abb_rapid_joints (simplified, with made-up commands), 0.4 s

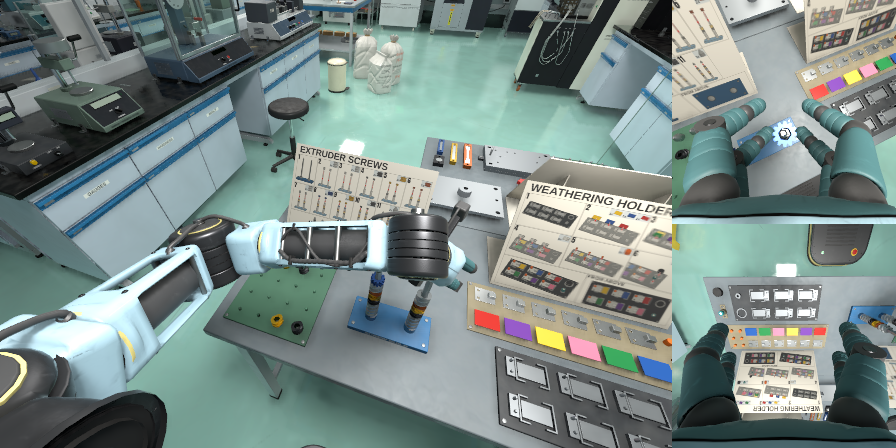R joints 17 112 2 107 -63 101 107, 359 -427 432, 0 0 -100, 0 100 0, 112, tips 19 -66 131, 19 66 131, -19 66 131, -19 -66 131. L joints 62 18 -71 115 33 -89 148, 475 -59 275, 58 -27 -76, -42 -91 1, 37, tips 19 26 131, 19 -27 131, -19 -19 133, -19 22 133. Torso joints 773. Base. Head 19 46. Camera 129 24 686, 66 23 -72, 32 -95 0
T_ROB_R: MoveAbsJ [16.7,112.4,2.1,107.5,-63.1,101.2,107.2], v10, fine, tool0;
T_ROB_R: g_MoveTo 111.7;
T_ROB_R: Set_thumb [18.6,-65.9,131.2];
T_ROB_R: Set_index [18.6,65.7,131.2];
T_ROB_R: Set_middle [-18.6,65.7,131.2];
T_ROB_R: Set_ring [-18.6,-65.7,131.2];
T_ROB_L: MoveAbsJ [61.8,17.5,-70.9,114.7,33.2,-88.8,148.4], v10, fine, tool0;
T_ROB_L: g_MoveTo 36.5;
T_ROB_L: Set_thumb [18.6,26.1,131.0];
T_ROB_L: Set_index [18.6,-26.6,131.1];
T_ROB_L: Set_middle [-18.6,-19.4,132.8];
T_ROB_L: Set_ring [-18.6,21.5,133.3];
Set_torso [772.8];
Set_base [0.0,0.0,0.0];
Set_head [18.8,45.9];

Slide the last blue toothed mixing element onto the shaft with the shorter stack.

T_ROB_L: MoveAbsJ [60.2,18.3,-72.1,114.3,31.3,-86.9,148.4], v40, fine, tool0;
T_ROB_L: g_MoveTo 36.6;
T_ROB_L: Set_thumb [18.6,26.3,131.0];
T_ROB_L: Set_index [18.6,-26.2,131.3];
T_ROB_L: Set_middle [-18.6,-8.6,129.6];
T_ROB_L: Set_ring [-18.6,11.6,130.8];
